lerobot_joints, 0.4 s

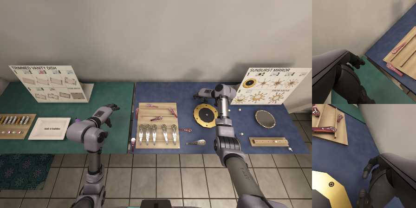R joints 31 19 65 49 -80 -63, 588 -340 41, 0 0 -100, 58 82 0, 11, tips 16 28 108, 23 65 109, 5 43 74, -11 40 66, -27 38 60. L joints -9 11 139 17 -84 -4, 410 261 171, 13 -4 -99, -96 26 -14, 96, tips 15 12 123, 26 -105 124, 5 -106 125, -16 -106 122, -40 -102 103. Torso joints 634. Base. Head 0 66. Camera 220 0 786, 41 0 -91, 0 -100 0
{"right_j1.pos": 31.5, "right_j2.pos": 18.6, "right_j3.pos": 65.2, "right_j4.pos": 48.7, "right_j5.pos": -80.4, "right_j6.pos": -63.0, "right_grip.pos": 12, "right_thumb_x.pos": 15.6, "right_thumb_y.pos": 27.9, "right_thumb_z.pos": 108.3, "right_index_x.pos": 22.5, "right_index_y.pos": 64.8, "right_index_z.pos": 109.2, "right_middle_x.pos": 5.0, "right_middle_y.pos": 43.5, "right_middle_z.pos": 74.3, "right_ring_x.pos": -11.3, "right_ring_y.pos": 40.0, "right_ring_z.pos": 66.3, "right_little_x.pos": -27.0, "right_little_y.pos": 37.5, "right_little_z.pos": 59.7, "left_j1.pos": -8.6, "left_j2.pos": 10.8, "left_j3.pos": 138.9, "left_j4.pos": 17.1, "left_j5.pos": -84.5, "left_j6.pos": -3.5, "left_grip.pos": 100, "left_thumb_x.pos": 15.0, "left_thumb_y.pos": 12.0, "left_thumb_z.pos": 123.1, "left_index_x.pos": 25.9, "left_index_y.pos": -105.5, "left_index_z.pos": 124.4, "left_middle_x.pos": 5.0, "left_middle_y.pos": -106.2, "left_middle_z.pos": 125.3, "left_ring_x.pos": -16.1, "left_ring_y.pos": -106.3, "left_ring_z.pos": 121.7, "left_little_x.pos": -39.7, "left_little_y.pos": -102.0, "left_little_z.pos": 103.2, "t1.pos": 634.1, "forward.pos": 0.0, "left.pos": 0.0, "turn_left.pos": 0.0, "pan.pos": 0.1, "tilt.pos": 65.9}

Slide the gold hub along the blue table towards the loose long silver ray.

{"right_j1.pos": 31.4, "right_j2.pos": 18.7, "right_j3.pos": 65.4, "right_j4.pos": 48.8, "right_j5.pos": -80.4, "right_j6.pos": -62.9, "right_grip.pos": 11, "right_thumb_x.pos": 15.5, "right_thumb_y.pos": 27.8, "right_thumb_z.pos": 108.3, "right_index_x.pos": 22.4, "right_index_y.pos": 64.9, "right_index_z.pos": 109.3, "right_middle_x.pos": 5.0, "right_middle_y.pos": 43.0, "right_middle_z.pos": 73.9, "right_ring_x.pos": -11.3, "right_ring_y.pos": 40.0, "right_ring_z.pos": 66.5, "right_little_x.pos": -27.0, "right_little_y.pos": 37.5, "right_little_z.pos": 59.7, "left_j1.pos": -8.7, "left_j2.pos": 10.5, "left_j3.pos": 138.9, "left_j4.pos": 17.0, "left_j5.pos": -84.5, "left_j6.pos": -3.7, "left_grip.pos": 100, "left_thumb_x.pos": 15.0, "left_thumb_y.pos": 11.9, "left_thumb_z.pos": 123.1, "left_index_x.pos": 25.9, "left_index_y.pos": -105.4, "left_index_z.pos": 124.4, "left_middle_x.pos": 5.0, "left_middle_y.pos": -106.2, "left_middle_z.pos": 125.3, "left_ring_x.pos": -16.1, "left_ring_y.pos": -106.3, "left_ring_z.pos": 121.7, "left_little_x.pos": -39.7, "left_little_y.pos": -102.0, "left_little_z.pos": 103.2, "t1.pos": 634.1, "forward.pos": -23.7, "left.pos": -56.1, "turn_left.pos": 3.8, "pan.pos": 0.0, "tilt.pos": 65.9}
